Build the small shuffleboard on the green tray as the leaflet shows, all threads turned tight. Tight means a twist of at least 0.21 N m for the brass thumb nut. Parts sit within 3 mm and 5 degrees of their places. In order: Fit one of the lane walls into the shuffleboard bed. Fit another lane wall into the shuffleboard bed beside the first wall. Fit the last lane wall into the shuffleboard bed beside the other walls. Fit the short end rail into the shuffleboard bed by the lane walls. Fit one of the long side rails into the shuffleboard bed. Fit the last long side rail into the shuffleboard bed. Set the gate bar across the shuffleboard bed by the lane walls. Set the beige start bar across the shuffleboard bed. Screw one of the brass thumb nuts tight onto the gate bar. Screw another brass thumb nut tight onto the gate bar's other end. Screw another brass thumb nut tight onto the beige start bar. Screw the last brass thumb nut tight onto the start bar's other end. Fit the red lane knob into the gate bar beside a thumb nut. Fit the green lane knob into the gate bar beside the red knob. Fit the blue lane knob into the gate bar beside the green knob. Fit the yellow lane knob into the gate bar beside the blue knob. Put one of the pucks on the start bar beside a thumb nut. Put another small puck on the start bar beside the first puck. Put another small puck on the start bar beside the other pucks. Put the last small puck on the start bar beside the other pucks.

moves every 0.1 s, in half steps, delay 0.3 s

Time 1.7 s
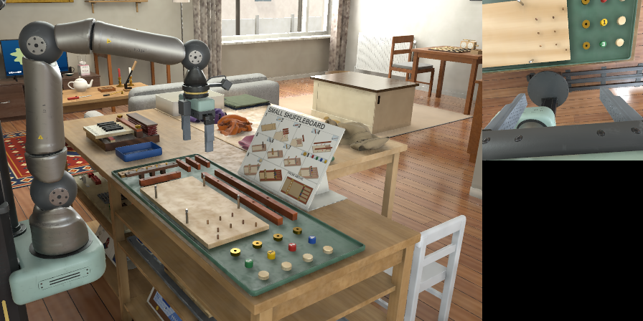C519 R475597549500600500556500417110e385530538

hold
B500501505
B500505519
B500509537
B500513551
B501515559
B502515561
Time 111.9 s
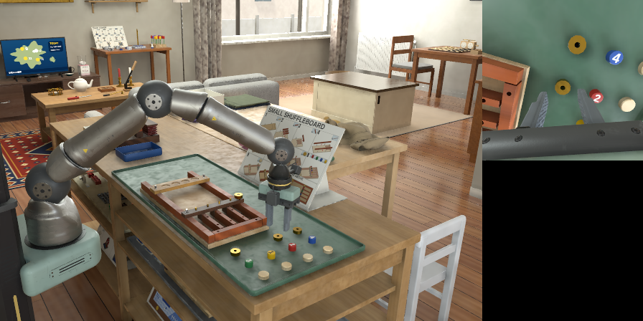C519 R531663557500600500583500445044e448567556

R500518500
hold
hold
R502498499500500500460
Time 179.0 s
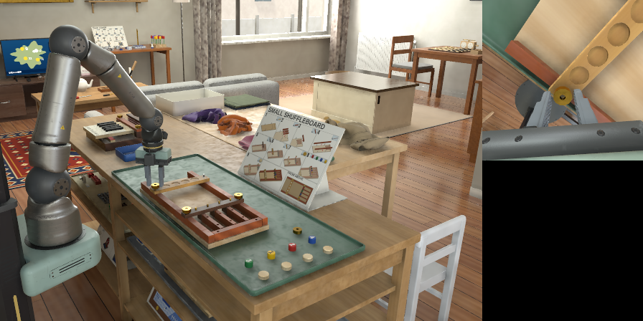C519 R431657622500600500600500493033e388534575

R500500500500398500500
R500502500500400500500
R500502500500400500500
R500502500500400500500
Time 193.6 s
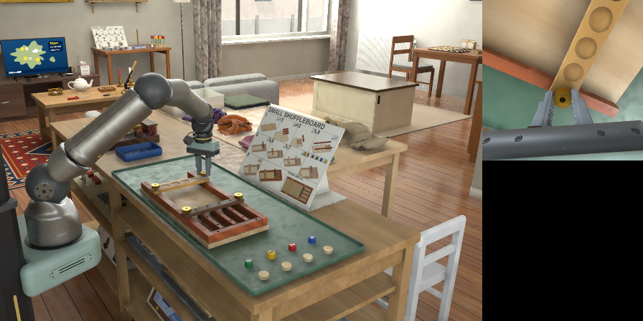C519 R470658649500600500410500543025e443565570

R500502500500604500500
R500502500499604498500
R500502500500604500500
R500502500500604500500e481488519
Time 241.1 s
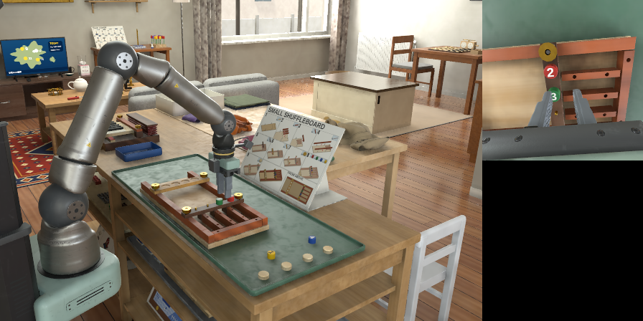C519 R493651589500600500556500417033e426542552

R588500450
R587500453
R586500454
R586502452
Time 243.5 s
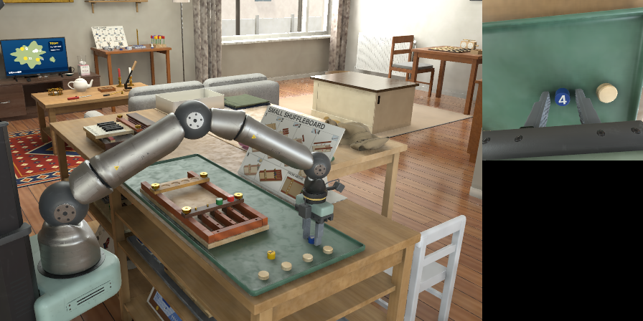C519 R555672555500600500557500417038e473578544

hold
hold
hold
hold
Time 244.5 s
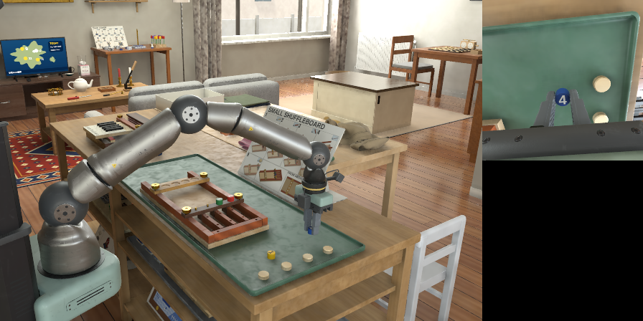C519 R554662555500600500556500417021e470575544

R410468539
R402484540
R402494542
R402498542
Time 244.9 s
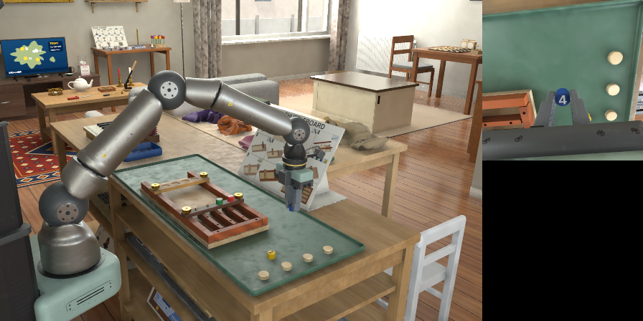C519 R538648562500600500556500417021e457560546

R402500542
R402500542
R401500541
R402500540
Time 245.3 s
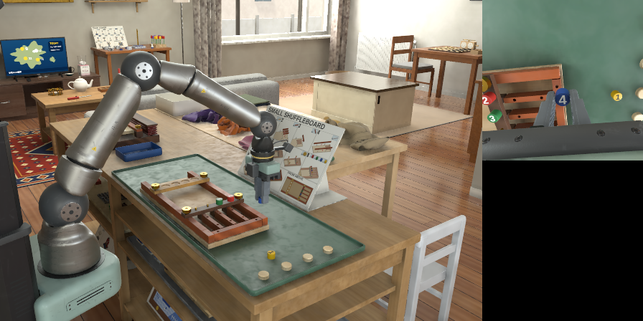C519 R516647571500600500556500417021e441548548

R404502541
R406504542
R419508535
R439510525
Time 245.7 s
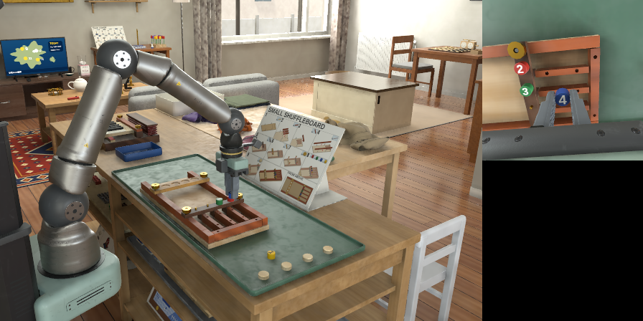C519 R494647579500600500556500417021e427540546

R468506514
hold
hold
hold
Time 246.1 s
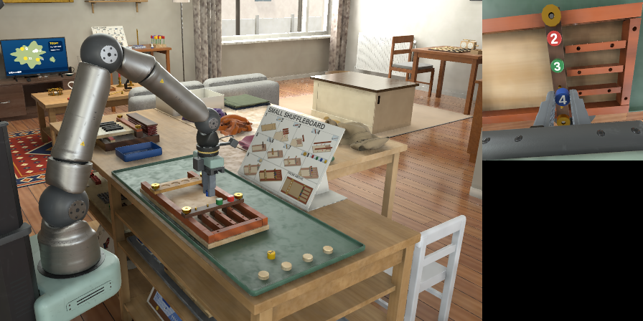C519 R478649586500600500556500417021e418537545

R500524500
R500544500500498500500
R501540502
R500528500
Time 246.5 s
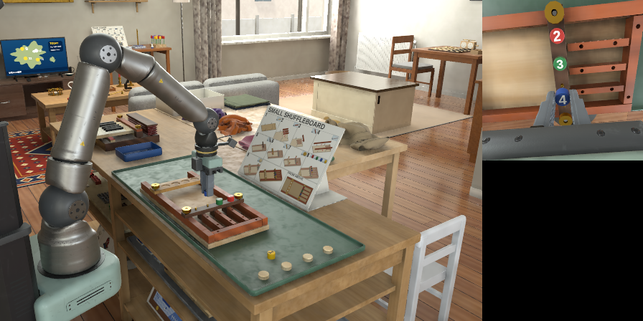C519 R478649586500600500556500417021e418537544

R500522500
R500518500
hold
hold
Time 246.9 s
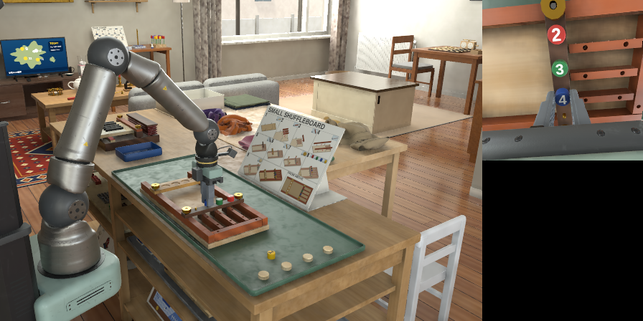C519 R478658586500600499556500417021e421539548

R500504500498500501510
hold
hold
hold
hold
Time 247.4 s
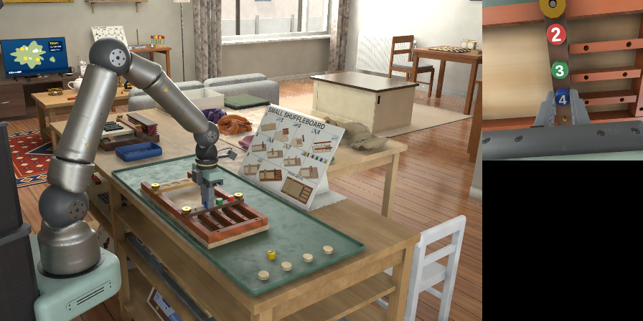C519 R478659586499600499556500417029e422540549

hold
R503472498
R510448490
R530456463
R555478437500500500507
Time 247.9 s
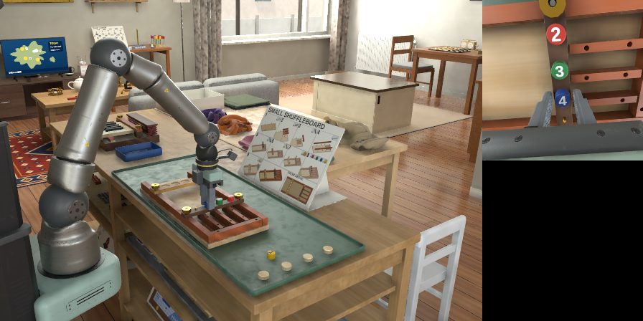C519 R478659586499600499556500417031e422540550

R566492424
R568498423
R568500423
R568500423
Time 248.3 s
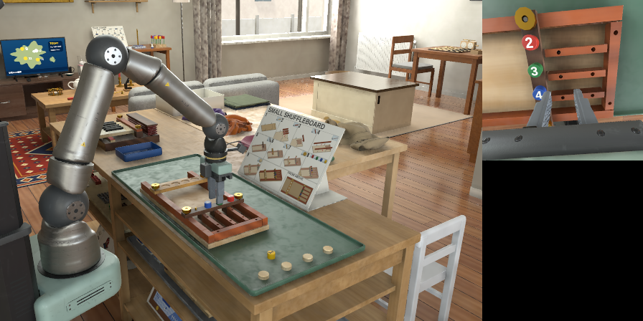C519 R487651576499600499556500417038e422538544

R568500423502500499500
R566502424
R566504424
R566512424
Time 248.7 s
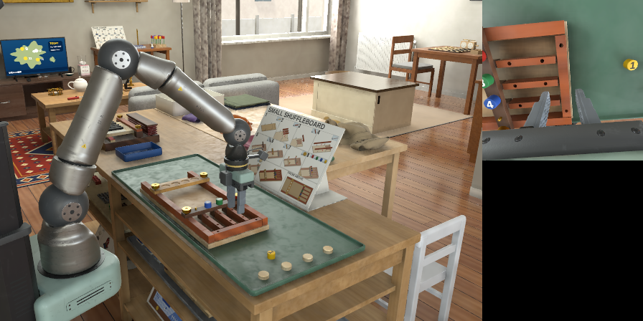C519 R502650559499600499557500418038e429540541

R563524427
R554536435
R538546454
R522548476
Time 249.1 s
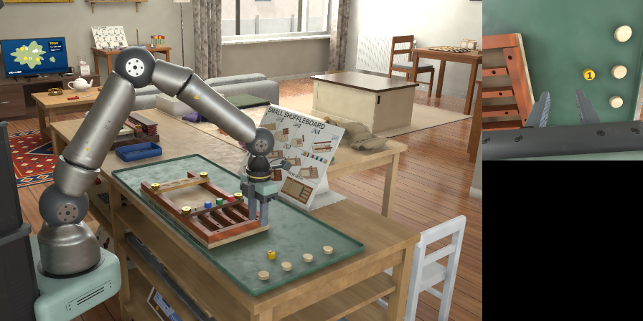C519 R517652542499600500557501418038e440544538

R510530490
hold
hold
hold
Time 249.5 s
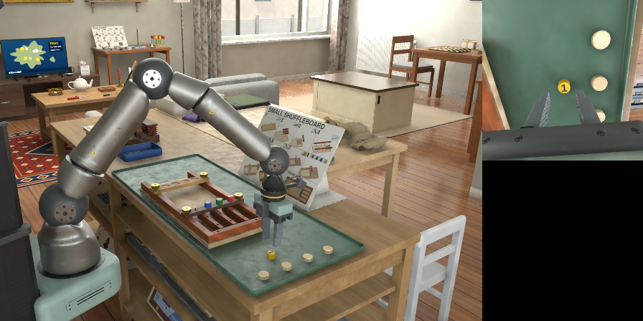C519 R524662534499600500557501418038e451550536

R500524500e508510511
R500548500499502498500
R498548501
R497532500
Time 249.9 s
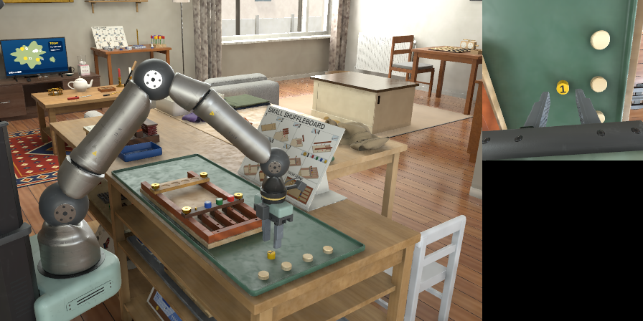C519 R525663534500600500557500417038e451551536

R500516500
hold
R500500500
R500500500502500499462
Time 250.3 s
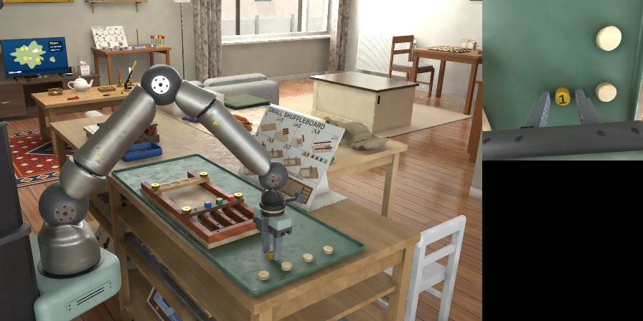C519 R524672534500600499556500417038e455555538

hold
R500500500500500500500
hold
hold
hold
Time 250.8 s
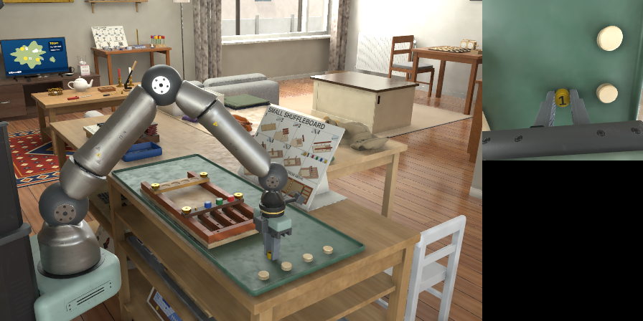C519 R524672534500600500556500417021e455555537

R498466501
R494432505
R479416518
R464416532
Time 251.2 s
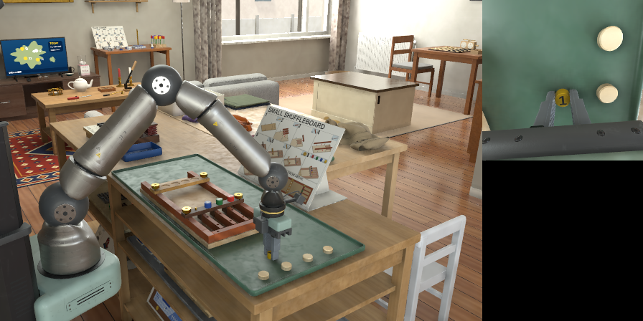C519 R524671534500600500556500417021e455555538

R446428548
R432450560
R425472567
R421486568
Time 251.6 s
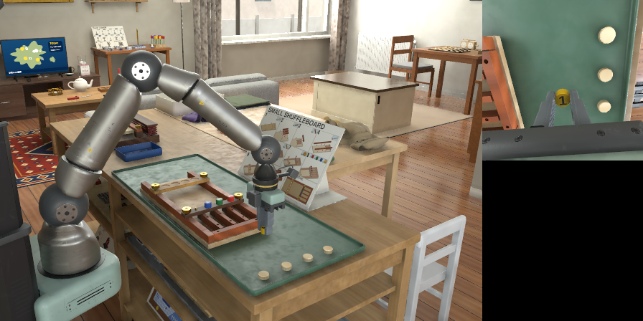C519 R518653539501600500556499417021e444546537

R419496569
R419498572
R421500571
R419502569
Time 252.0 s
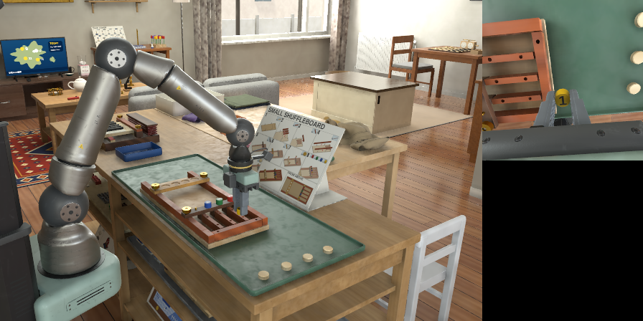C519 R501647553501600500556499417021e429539537

R419502569
R422504570
R434508559
R449512542
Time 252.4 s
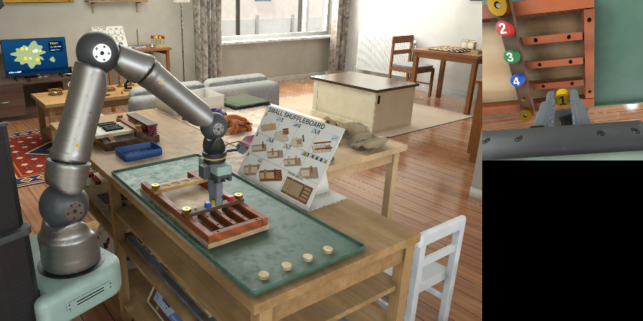C519 R483647569501600500556499417021e418535537

R472508523
hold
hold
hold
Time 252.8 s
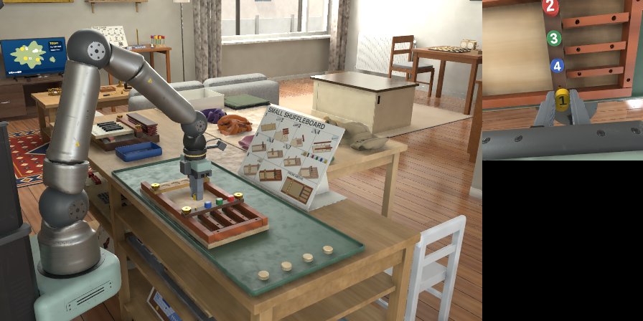C519 R469649580501600500556499417021e413534538

R500522500
R500542500
R502540499500498500500
R500528497
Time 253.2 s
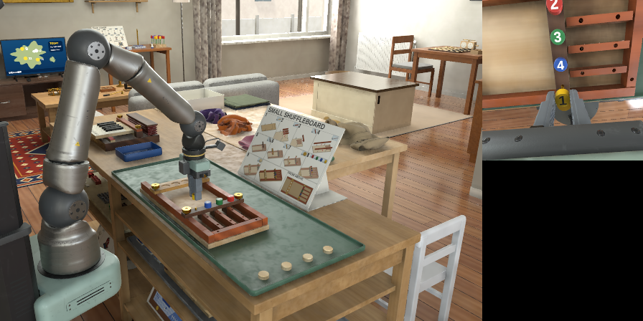C519 R469650581500600500556500417021e413534538

R500520500
R501516502
R500510500
hold
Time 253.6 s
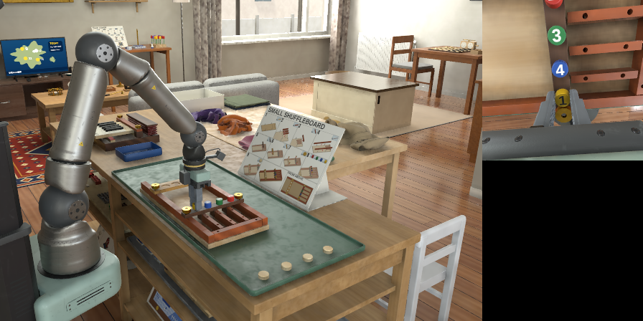C519 R469658580500600500556500417021e416536542

hold
R500504500500500500510
hold
hold
hold
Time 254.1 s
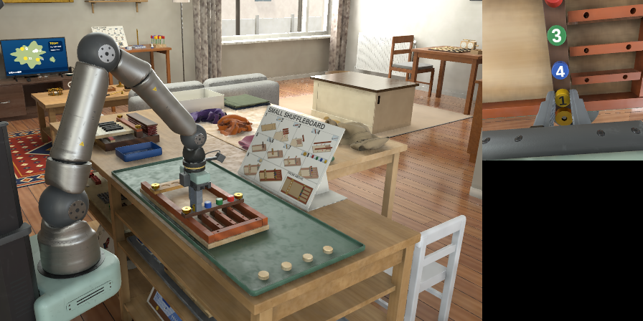C519 R469659581500600500556500417021e417536543

hold
hold
R504472495
R509446486
R530456456
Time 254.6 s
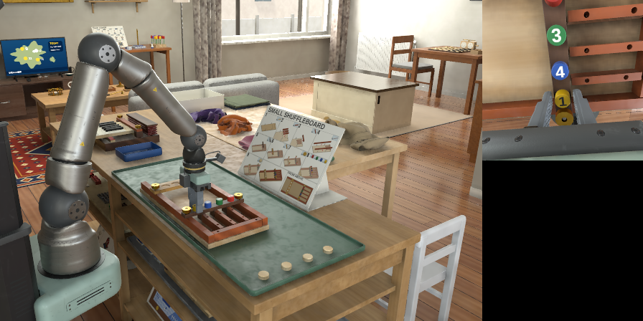C519 R469659581500600500556500417031e417536543

R551480428500500500513
R559492415
R558496413
R558500413
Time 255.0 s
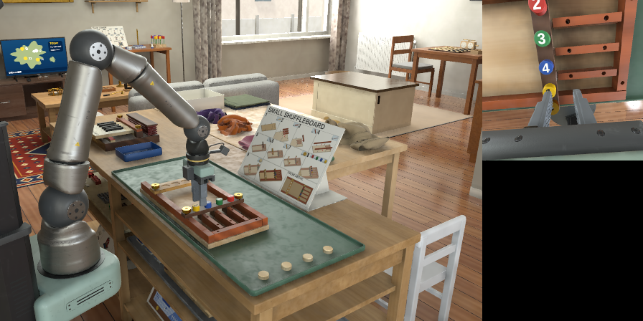C519 R474651574500600500556500417034e415534538

R559500412
R559500412
R559502412
R559500415
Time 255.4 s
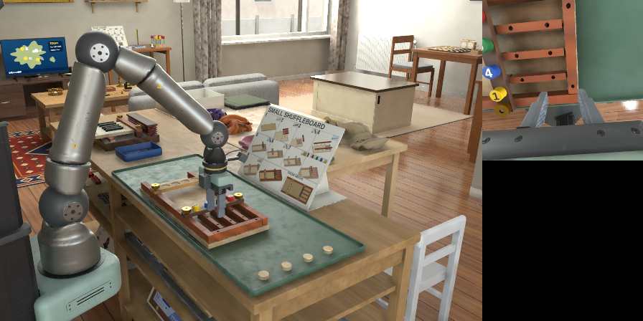C519 R487650554500600500557500417044e419535534

R559500415
R558504413
R559510412
R558520417
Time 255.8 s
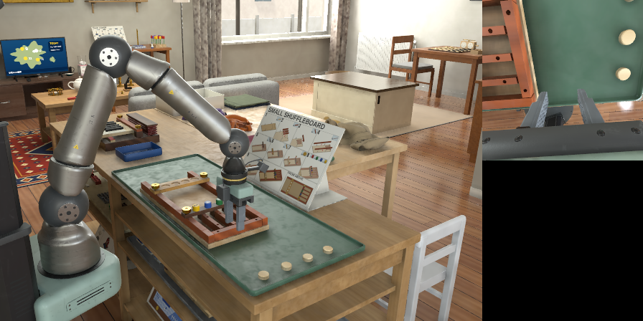C519 R501650535500600500557500418044e427537532

R551532425
R537544446
R521548467
R508532487
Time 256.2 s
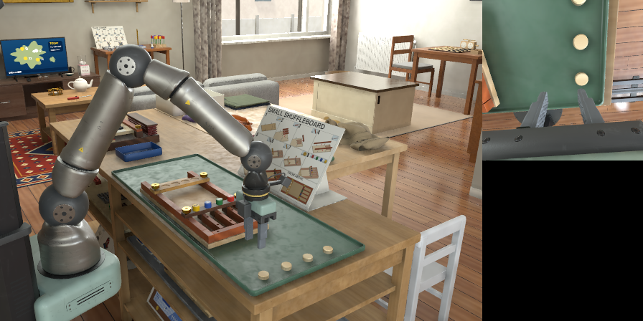C519 R514654516500600500557500418044e440542529

hold
hold
hold
R500524500
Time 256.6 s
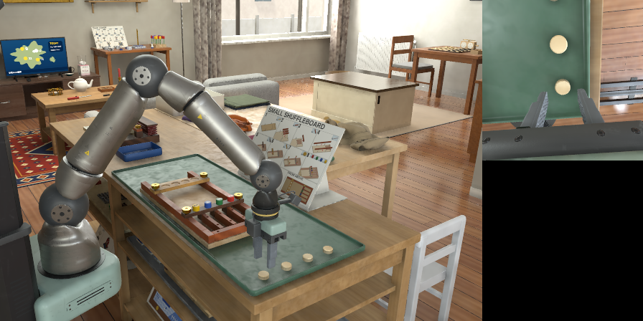C519 R518662510500600500556500417044e449547526

R499546498498502501500e527520510
R499546498e527520510
R500532500e517514503
R500518500e509508498
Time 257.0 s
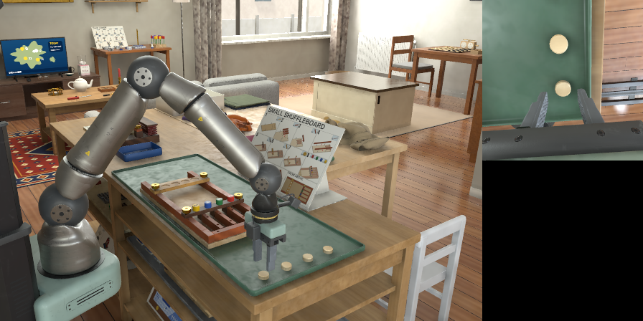C519 R518665510500600500556500417044e450548527

Re503502500
hold
R500500500500500500460
R500500500500500500460
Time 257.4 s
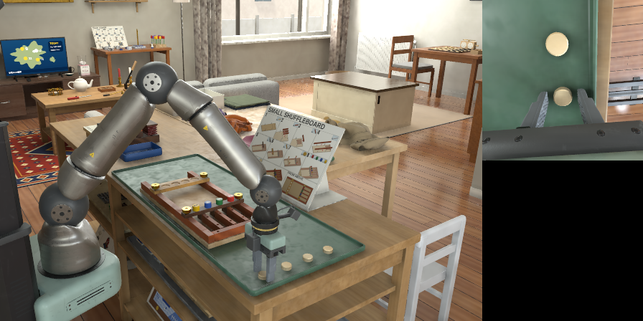C519 R518672510500600499556500417044e454551528

R500498500500500500462
hold
R500500500
hold
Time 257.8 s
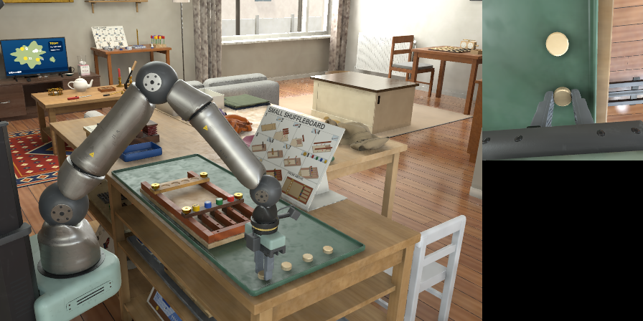C519 R518671510500600499556500417026e454551528

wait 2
R500468503
R496436511
R487424532
R478428558
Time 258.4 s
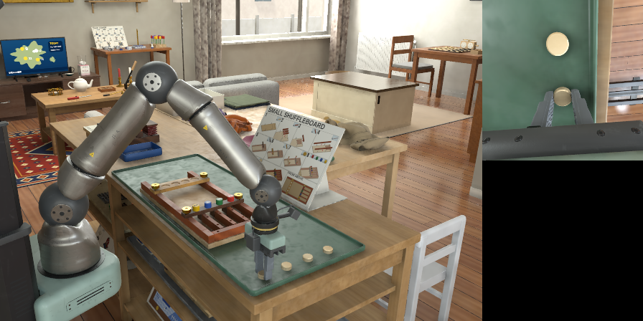C519 R518671510499600499556500417026e454551528

R470444577
R464464589
R461482596
R461494598
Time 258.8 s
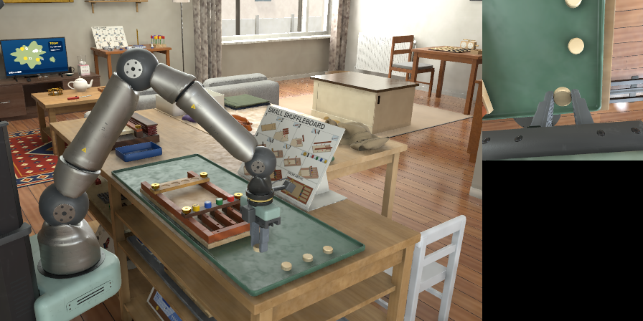C519 R514654519500600499556499417026e443544530

R463500599
R461500598
R461500598
R461500598
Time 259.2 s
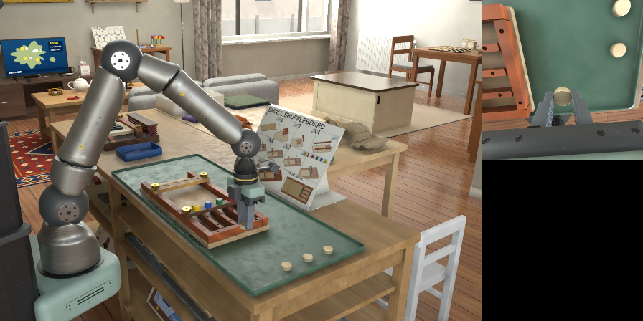C519 R505651541500600499556499417026e433540535

R461500598
R461500598
R461502598
R462500597
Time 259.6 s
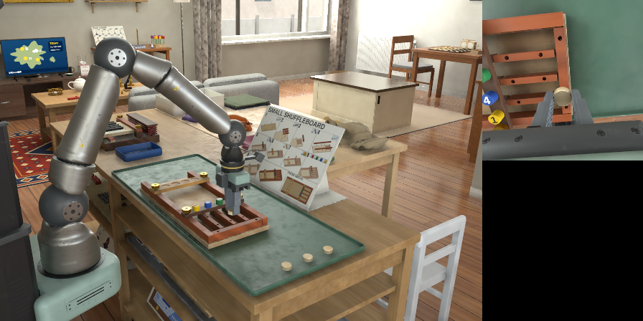C519 R496651562500600499556499417026e427539541

R463500599
R461502598
R461500598
R462500597
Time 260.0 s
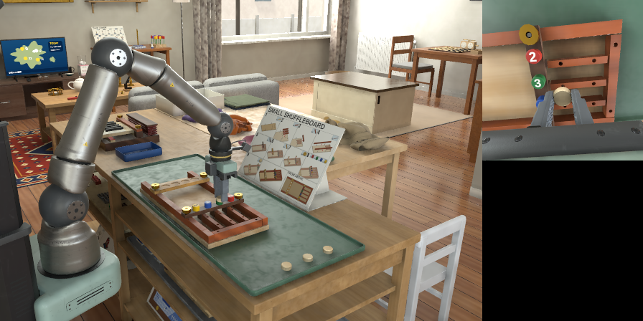C519 R487651584500600499556499417026e424539547

R462500597
R461500598
R461500598e488524551
R463502599e486528552
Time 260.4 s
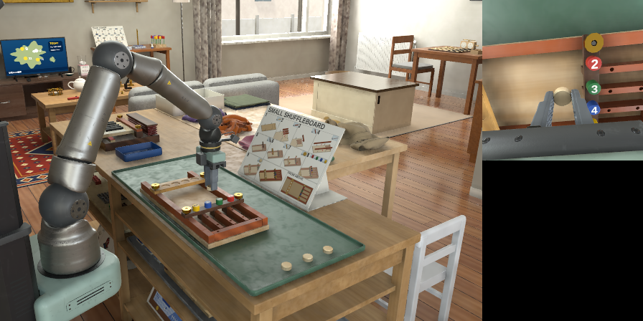C519 R478651606500600499556499417026e422542556

R462506597
R462510593
R468516578
R478520558
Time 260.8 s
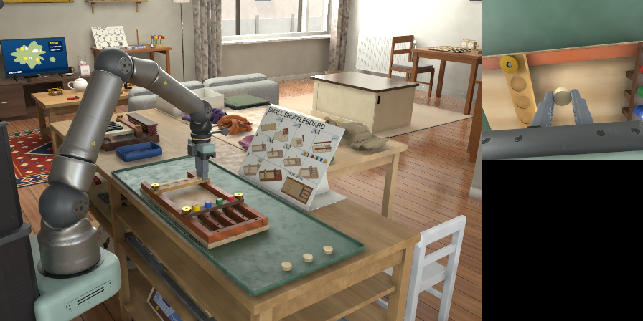C519 R469651629500600499556499417026e419548567

R490514530501500502500
R494504509
R500498500
hold
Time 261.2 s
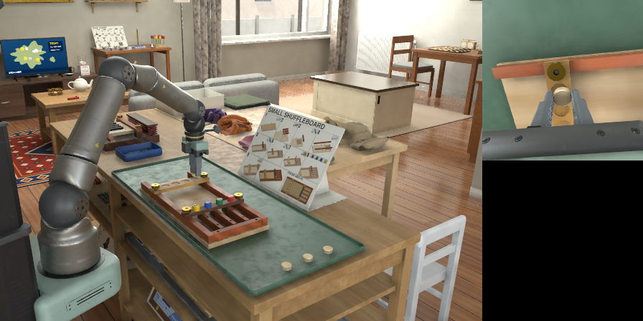C519 R463655644500600499556499417026e418555577

R500502500
R499512498
R498522497502498499500
R498520497
R499514498
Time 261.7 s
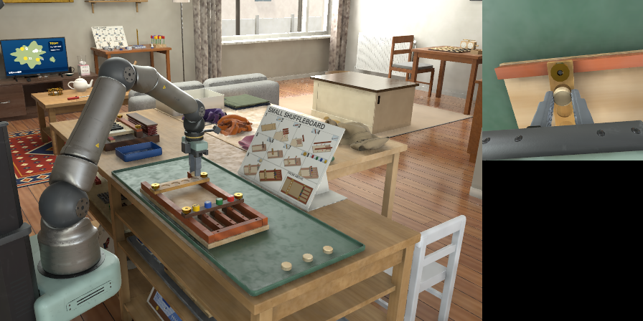C519 R463655644499600499556500417026e418556578

R500508500
hold
hold
R500502500499500498511
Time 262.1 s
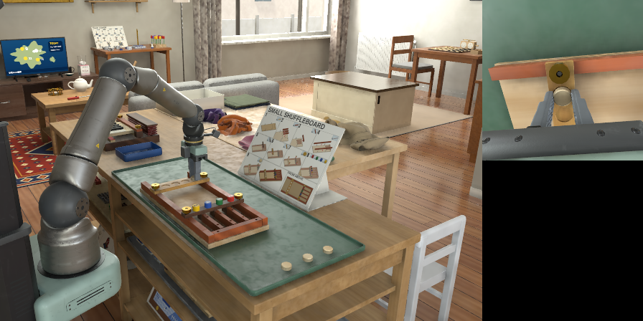C519 R462659644500600500556500417026e418556578

hold
hold
hold
hold
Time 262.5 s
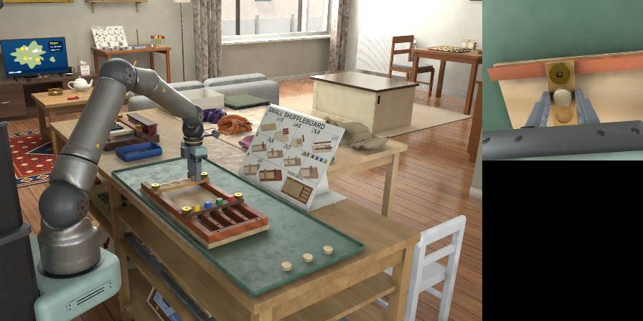C519 R462659644500600500556500417037e418556578

hold
R503472498
R511446487
R531454457
R551480430498500501507
R560492419
